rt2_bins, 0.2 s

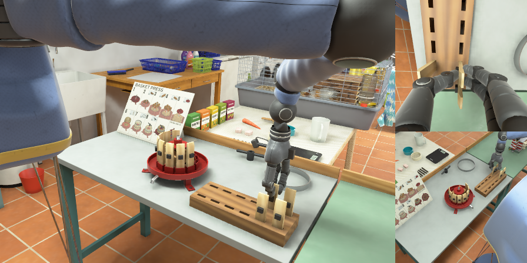R 705 -374 916, 5 2 -100, 95 30 5, 4, tips 0 -14 176, 15 12 178, -15 13 178. Base. Camera -22 -906 1415, 58 74 -34, 80 -60 4

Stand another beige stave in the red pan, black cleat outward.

0 128 128 128 128 128 128 255 128 131 127 128 126 127 128 125 127 128 128 128
